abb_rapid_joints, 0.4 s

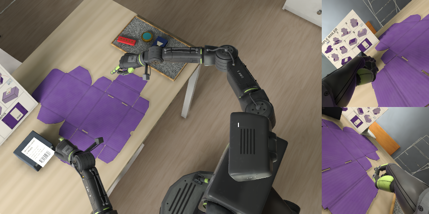R joints 66 48 -77 71 70 -33 10, 651 -298 814, 17 6 -98, 94 29 18, 0, tips 32 78 94, 29 106 124, 5 40 64, -10 37 59, -22 38 55. L joints 60 28 -63 73 37 -52 35, 666 145 819, 16 -3 -99, -97 19 -17, 0, tips 32 -78 94, 29 -110 121, 5 -40 64, -10 -38 59, -22 -37 55. Torso joints 373. Base. Camera 159 422 2306, 16 -39 -91, -89 -46 4
T_ROB_R: MoveAbsJ [65.8,48.4,-76.7,71.4,69.6,-32.8,9.5], vmax, fine, tool0;
T_ROB_R: g_MoveTo 0.0;
T_ROB_R: Set_thumb [32.3,77.7,94.1];
T_ROB_R: Set_index [28.5,106.2,124.0];
T_ROB_R: Set_middle [5.4,40.0,64.1];
T_ROB_R: Set_ring [-9.8,37.2,58.7];
T_ROB_R: Set_little [-22.2,37.8,54.9];
T_ROB_L: MoveAbsJ [59.5,28.3,-63.0,73.5,36.6,-51.6,35.2], vmax, fine, tool0;
T_ROB_L: g_MoveTo 0.0;
T_ROB_L: Set_thumb [32.3,-78.0,94.5];
T_ROB_L: Set_index [28.6,-109.7,121.3];
T_ROB_L: Set_middle [5.3,-40.1,64.3];
T_ROB_L: Set_ring [-9.8,-38.0,59.1];
T_ROB_L: Set_little [-21.8,-37.2,54.7];
Set_torso [373.2];
Set_base [0.0,0.0,0.0];

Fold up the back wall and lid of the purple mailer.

T_ROB_R: MoveAbsJ [64.1,47.6,-76.7,69.7,69.6,-30.8,8.7], vmax, fine, tool0;
T_ROB_R: Set_thumb [33.1,78.1,94.7];
T_ROB_R: Set_index [28.7,110.9,121.7];
T_ROB_R: Set_middle [5.4,40.1,64.0];
T_ROB_R: Set_ring [-9.8,37.3,58.7];
T_ROB_R: Set_little [-22.1,37.8,54.9];
T_ROB_L: MoveAbsJ [56.5,21.6,-62.5,73.7,18.9,-63.5,56.8], vmax, fine, tool0;
T_ROB_L: Set_thumb [33.0,-78.4,94.7];
T_ROB_L: Set_middle [5.3,-40.0,64.9];
T_ROB_L: Set_ring [-10.0,-37.3,58.8];
T_ROB_L: Set_little [-21.9,-37.5,55.5];
Set_base [-0.1,0.2,0.0];
